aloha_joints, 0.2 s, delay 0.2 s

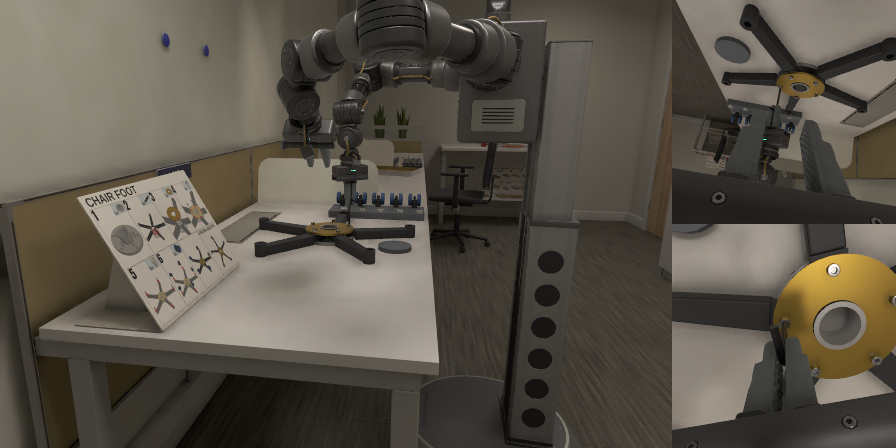R joints 94 17 -125 107 -57 -5 -131, 462 -156 128, 0 0 -100, 78 62 0, 5. L joints 100 67 -108 116 -44 28 57, 450 267 306, 0 -71 -71, 100 0 0, 30. Torso joints 797. Base. Camera 142 1365 429, 23 -94 -24, -97 -24 0
[1.753, 1.172, -1.890, 2.020, -0.767, 0.495, 1.002, 0.27, 1.646, 0.301, -2.173, 1.866, -0.997, -0.088, -2.294, 0.05, 0.797, 0.000, 0.000, 0.000]

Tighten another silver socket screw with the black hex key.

[1.751, 1.171, -1.891, 2.018, -0.765, 0.494, 1.000, 0.27, 1.561, 0.352, -2.032, 1.840, -1.117, -0.132, -1.330, 0.00, 0.798, 0.000, 0.000, 0.000]
